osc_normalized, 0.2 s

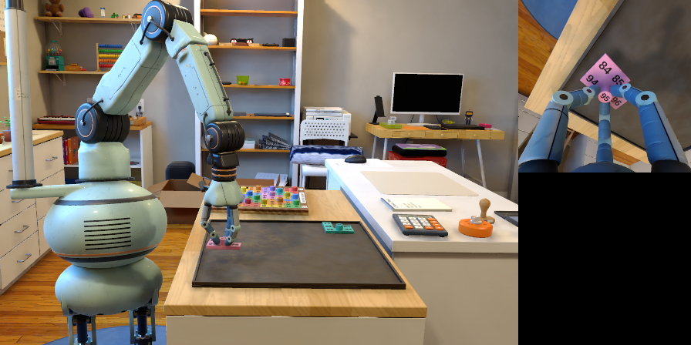R -429 -271 791, 0 0 -100, -12 -99 0, 17, tips 0 -16 147, 15 9 147, -14 8 146. Base. Camera -1521 -6 1197, 93 -30 -21, -30 -95 2

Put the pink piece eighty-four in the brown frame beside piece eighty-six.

[0.223, -0.059, 0.027, -0.001, 0.003, -0.152, 0.98, 0.000, 0.000, 0.000, 0.000, 0.000, 0.000, 0.000, 0.000, 0.000, 0.000, 0.000, 0.000]
